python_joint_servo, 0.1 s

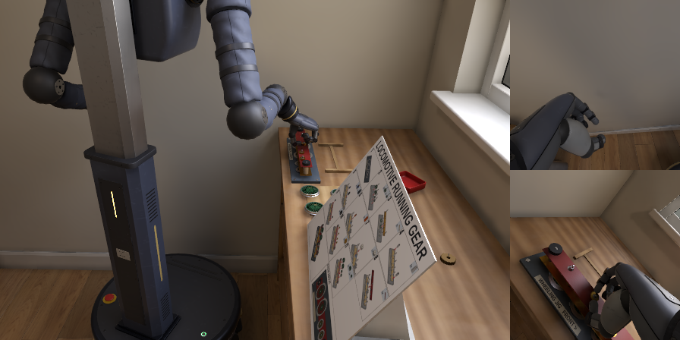R joints -29 21 -1 115 -18 -65 67, 330 -374 808, 3 -4 -100, 67 -74 5, 6, tips 17 32 106, 18 61 108, 7 44 74, -10 40 66, -21 39 59. L joints -46 -8 11 114 -27 -39 50, 204 317 749, 0 0 -100, -70 -72 0, 10, tips 15 -29 124, 15 -64 126, 6 -44 74, -10 -40 66, -22 -39 59. Torso joints 823. Base. Camera -894 -719 1418, 80 34 -49, 40 -92 1
right.servo_j([-0.506, 0.370, -0.013, 2.015, -0.323, -1.142, 1.170])
right.gripper.move(0.006)
right.move_thumb(0.017, 0.032, 0.106)
right.move_index(0.018, 0.061, 0.108)
right.move_middle(0.007, 0.044, 0.074)
right.move_ring(-0.010, 0.040, 0.066)
right.move_little(-0.021, 0.039, 0.059)
left.servo_j([-0.796, -0.141, 0.194, 1.988, -0.470, -0.681, 0.867])
left.gripper.move(0.010)
left.move_thumb(0.015, -0.029, 0.124)
left.move_index(0.015, -0.064, 0.126)
left.move_middle(0.006, -0.044, 0.074)
left.move_ring(-0.010, -0.040, 0.066)
left.move_little(-0.022, -0.039, 0.059)
torso.move(0.823)
base.move(0.000, 0.000, 0.000)

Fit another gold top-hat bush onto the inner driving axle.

right.servo_j([-0.507, 0.368, -0.016, 2.017, -0.325, -1.144, 1.170])
right.gripper.move(0.003)
right.move_thumb(0.017, 0.036, 0.106)
right.move_index(0.018, 0.062, 0.107)
right.move_middle(0.007, 0.044, 0.075)
left.servo_j([-0.797, -0.141, 0.195, 1.988, -0.469, -0.680, 0.867])
left.move_index(0.015, -0.064, 0.125)
left.move_little(-0.021, -0.039, 0.059)
